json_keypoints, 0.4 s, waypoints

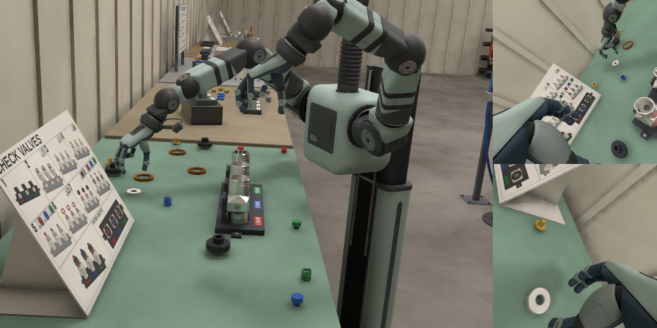R 668 -68 68, 0 -1 -100, 100 9 0, 47, tips 13 10 105, 20 69 106, 5 69 105, -8 34 56. L 504 350 315, -1 0 -100, -82 57 1, 66, tips 13 0 105, 20 -79 106, 5 -78 106, -8 -34 55. Base. Camera 1030 1402 547, -41 -86 -29, -91 41 5
{"right": {"points": [667.6, -67.2, 187.8, 634.8, -71.0, 67.7, 701.3, -64.7, 67.9], "thumb": [12.9, 10.0, 104.8], "index": [19.6, 69.3, 105.6], "middle": [5.3, 69.5, 105.3], "ring": [-8.4, 33.5, 55.6]}, "left": {"points": [504.8, 350.2, 434.6, 468.1, 374.9, 315.0, 539.1, 326.1, 314.2], "thumb": [12.7, 0.3, 104.7], "index": [20.1, -78.7, 105.6], "middle": [5.1, -78.2, 105.7], "ring": [-8.2, -33.8, 55.3]}, "base": [0.0, 0.0, 0.000]}

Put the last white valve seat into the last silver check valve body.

{"right": {"points": [673.7, -54.0, 160.2, 641.7, -56.9, 39.8, 708.3, -52.9, 40.6], "thumb": [13.0, 9.7, 104.8], "index": [19.6, 69.5, 105.6], "middle": [5.3, 69.0, 105.9], "ring": [-8.4, 33.5, 55.7]}, "left": {"points": [505.8, 347.8, 434.8, 469.1, 372.5, 315.2, 540.0, 323.9, 314.3], "thumb": [12.8, 0.1, 104.8], "index": [20.1, -78.8, 105.6], "middle": [5.1, -78.3, 105.7], "ring": [-8.2, -33.6, 55.2]}}
